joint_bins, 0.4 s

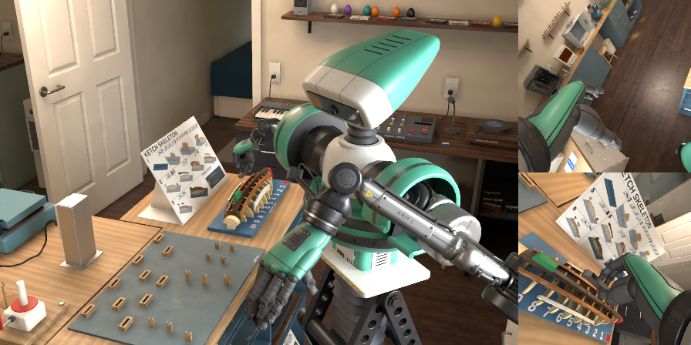R joints -48 26 86 80 60 -60 -38, -65 -797 175, -18 -17 -97, 71 -70 0, 9, tips 15 34 124, 23 59 125, 6 57 125, -10 42 56, -22 42 51. L joints 48 88 -13 128 83 -94 46, 370 335 486, -1 0 -100, -99 -16 1, 96, tips 15 12 123, 21 -106 124, 4 -106 125, -12 -107 122, -28 -104 102. Torso joints 444. Base. Camera 740 1032 1074, -39 -82 -42, -90 43 -1

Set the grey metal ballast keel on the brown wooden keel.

132 144 132 77 143 140 89 0 128 128 128 128 128 128 128 128 128 128 128 128 128 128 128 128 129 128 128 128 129 128 255 128 128 128 128 128 128 128 128 128 128 128 128 128 128 128 128 128 128 128
